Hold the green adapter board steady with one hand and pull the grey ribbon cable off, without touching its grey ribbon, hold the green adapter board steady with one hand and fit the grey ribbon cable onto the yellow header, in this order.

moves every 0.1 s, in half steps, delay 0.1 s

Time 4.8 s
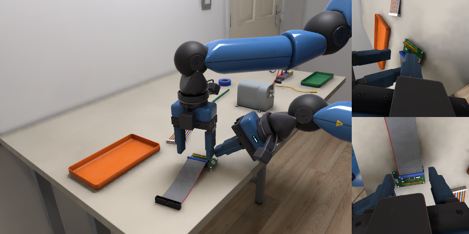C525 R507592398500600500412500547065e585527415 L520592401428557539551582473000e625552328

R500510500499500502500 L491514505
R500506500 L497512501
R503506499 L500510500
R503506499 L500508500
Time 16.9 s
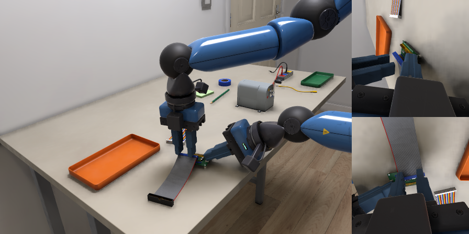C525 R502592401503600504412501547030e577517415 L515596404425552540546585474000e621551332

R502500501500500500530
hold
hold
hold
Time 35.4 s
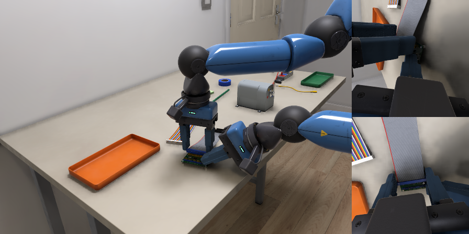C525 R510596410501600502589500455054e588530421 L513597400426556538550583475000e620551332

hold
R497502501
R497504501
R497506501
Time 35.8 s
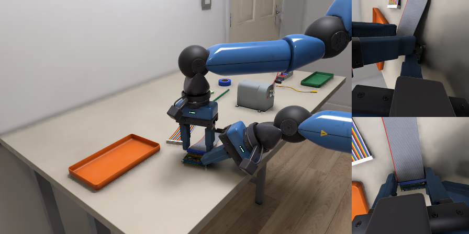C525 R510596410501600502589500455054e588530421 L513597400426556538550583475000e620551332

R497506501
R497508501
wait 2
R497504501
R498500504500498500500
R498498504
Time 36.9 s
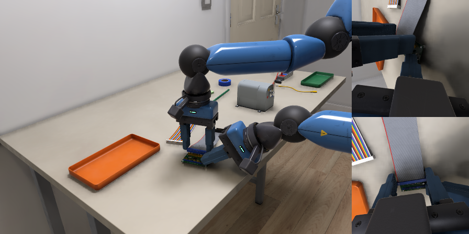C525 R510596411500600502590501456054e588531421 L513597400426556538550583475000e620551332

R497506501
R497506501
R497506501
hold
hold
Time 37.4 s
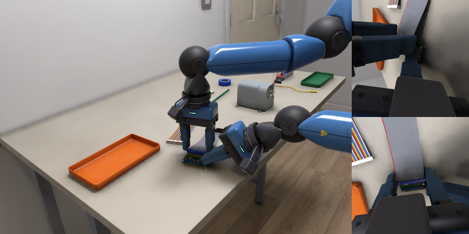C525 R510596410500600501590501455054e588530421 L513597400426556538550583475000e620551332

R499512502
R499516502
R501518503
R501518503
R503522503
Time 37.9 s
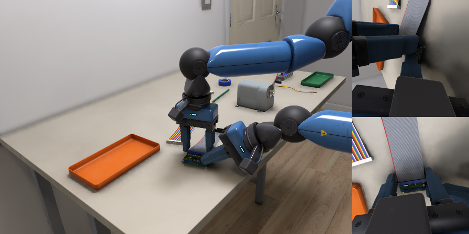C525 R510597410500600501590501456054e588530421 L513597400426556538550583475000e620551332

R503526503
R506530502
R506528502
hold
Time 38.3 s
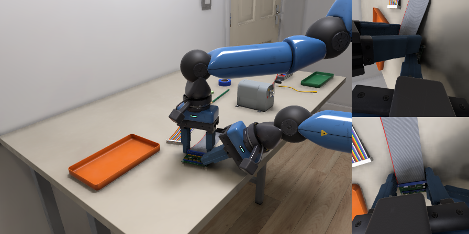C525 R510599410499600501590502456055e589531421 L513597400426556538550583475000e620551332

hold
L501522498
R506518502
hold
R503514503
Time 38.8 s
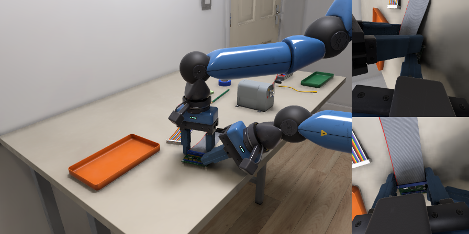C525 R510599410500600501589500455054e588530421 L513597400426556538550583475000e620551332

R501510503
R497504501
R496500500
R496498500
R496496500
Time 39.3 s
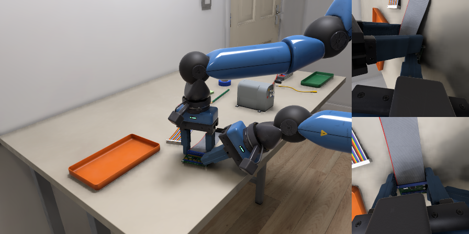C525 R510599410500600501590500456054e588530421 L513597400426556538550583475000e620551332

hold
hold
R497502501
hold
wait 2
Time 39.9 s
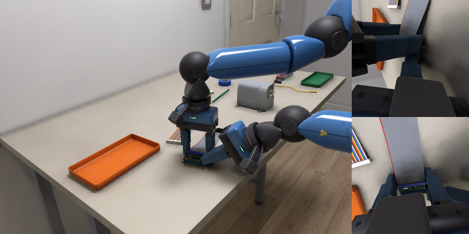C525 R510599411500600501590500456054e588530421 L513597400426556538550583475000e620551332

R497500501500500500514
hold
R496498500
hold
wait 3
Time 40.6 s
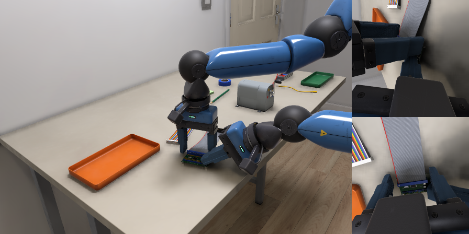C525 R510599410500600501590501456068e588530421 L513597400426556538550583475000e620551332

hold
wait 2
R497496501
R497484501 L501516498
R497470503 L501510498
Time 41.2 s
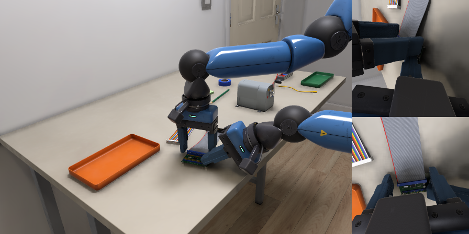C525 R510598410500600501590501456068e588530421 L513597400426556538550583475000e620551332

R497456503 L503506499
R497446503 L503502499
R495442507 L503498499
R496446509 L503488497
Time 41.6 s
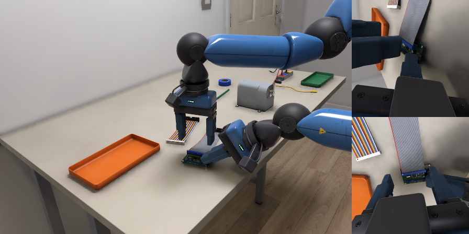C525 R509587411500600501590501456068e588531421 L513596400427558537551582474000e620551332

R497456507 L508468497
R497472503 L518456492
R499488502 L532460485
L538466481
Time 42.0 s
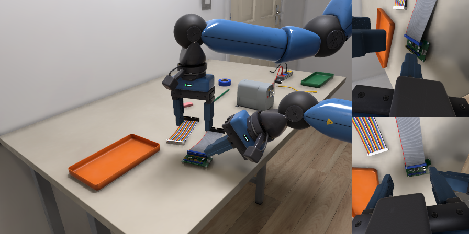C525 R508579413500600501590501456068e587529422 L516589398428558537552581473000e622552330

L535472482
L528478485
hold
hold
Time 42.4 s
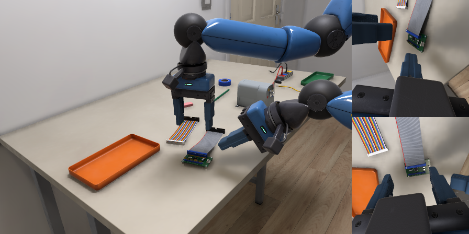C525 R508579413500600501590500456068e587529422 L523583395428558537552581473000e629552325

hold
L500500500
hold
hold
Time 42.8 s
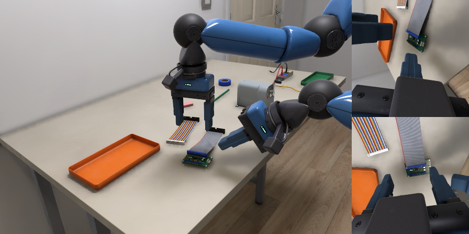C525 R508579413500600501590500456068e587529422 L523584395428558537552581473000e629552325

R503498497
hold
R503500499
R502500501
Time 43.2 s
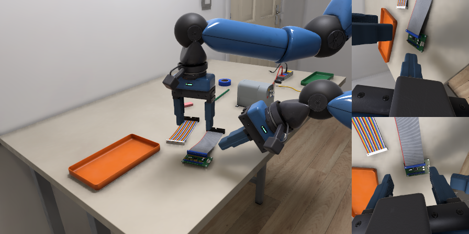C525 R508579412500600501590501456068e587530421 L523584395428558537552581473000e629552325

hold
hold
hold
hold
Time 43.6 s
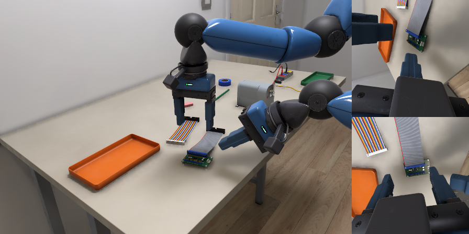C525 R509579412500600501590500456068e587530421 L523584395428558537552581473000e629552325

hold
hold
hold
hold
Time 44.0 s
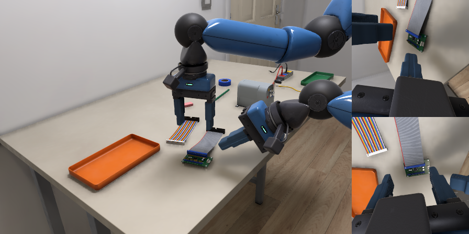C525 R509579412500600501590500456068e587530422 L523584395428558537552581473000e629552325

done
